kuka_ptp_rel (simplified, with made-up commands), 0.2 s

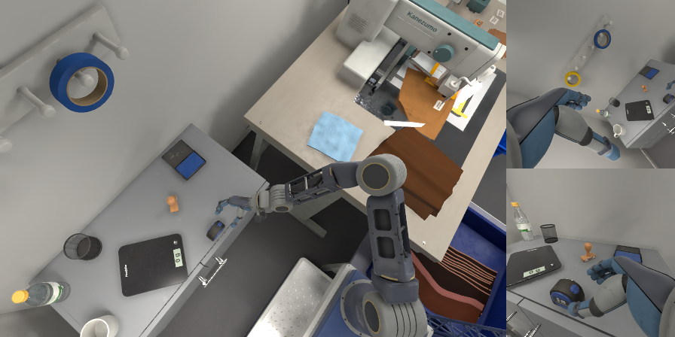R joints 48 64 43 115 -61 -21 50, 717 -89 886, 3 75 -66, 100 -4 0, 56, tips 13 5 105, 18 74 106, 4 73 106, -11 74 102. L joints 9 8 -10 34 13 102 -12, 567 196 1539, 0 0 -100, -100 0 0, 81, tips 13 10 103, 18 -89 104, 3 -89 105, -11 -90 102. Torso joints 572. Camera 605 51 1895, 14 -32 -94, -78 -61 9

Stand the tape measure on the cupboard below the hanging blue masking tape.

R: PTP_REL {A1 -1.03, A2 0.16, A3 -0.76, A4 -0.09, A5 1.20, A6 -0.78, A7 -0.86}
R: GRIP(56.2)
